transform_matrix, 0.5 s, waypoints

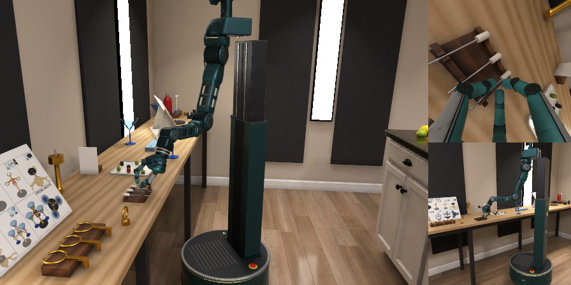R 522 222 43, 54 -29 -79, -5 -95 31, 13, tips 0 -15 153, 12 7 153, -13 7 153. Base. Camera 775 1612 593, -38 -89 -25, -92 39 1
matrix: 0.841 -0.051 0.539 0.522 0.129 -0.948 -0.290 0.222 0.526 0.314 -0.790 0.043; gripper: 0.013; thumb: 0.000 -0.015 0.153; index: 0.012 0.007 0.153; middle: -0.013 0.007 0.153
base: 0.000 0.000 0.000

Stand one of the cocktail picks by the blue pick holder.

matrix: 0.834 -0.047 0.550 0.522 0.131 -0.951 -0.280 0.222 0.536 0.305 -0.787 0.027; index: 0.013 0.007 0.153
